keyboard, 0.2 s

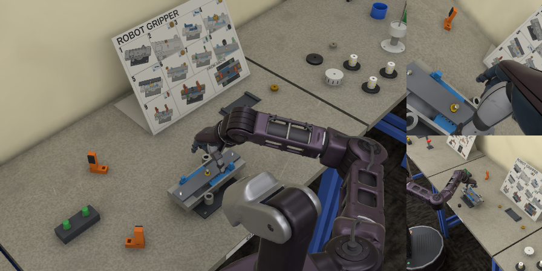R 12 933 874, 2 100 1, -72 0 69, 60, tips 13 -11 103, 13 87 104, 5 36 64, -8 34 55, -18 33 50. Base. Camera 1046, 0 70 72, 100 0 0

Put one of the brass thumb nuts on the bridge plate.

> d1 w5 i1 q1 l1 x18 thumb 0 15 1 index 0 -12 1
